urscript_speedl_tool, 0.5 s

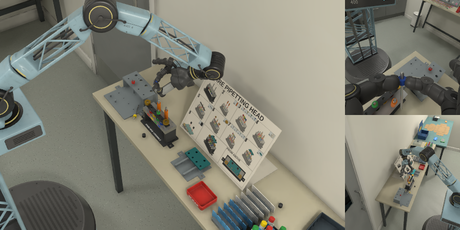R -66 1263 1383, -81 53 24, 20 -13 97, 7, tips 0 -17 157, 30 95 176, 0 14 159, -30 96 176. Base. Camera 1509, 0 72 69, 100 0 0

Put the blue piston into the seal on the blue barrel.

speedl(in_tool([-0.012, -0.044, -0.030, -0.55, 0.25, 0.27]), a=5)
rq_move(255)
set_thumb([0.000, 0.000, 0.000])
set_index([0.000, 0.000, 0.000])
set_middle([0.000, 0.000, 0.000])
set_ring([0.000, 0.000, 0.000])
set_base([0.000, 0.000, 0.000])
